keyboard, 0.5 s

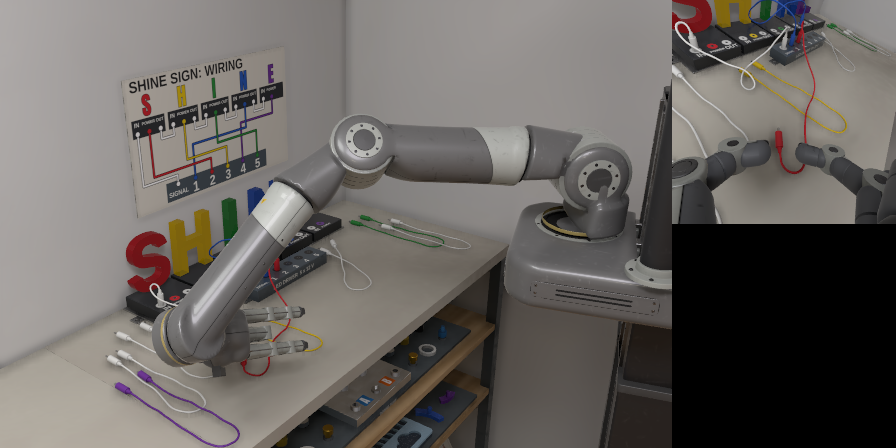R -189 727 1151, 11 56 82, 98 -19 0, 24, tips 0 -26 158, 30 125 157, 0 22 160, -30 121 160. Base. Camera 804, 0 40 92, 100 1 0

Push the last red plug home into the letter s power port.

> a1 f5 w1 x2 thumb 0 -1 1 index 0 0 -1 middle 0 2 2
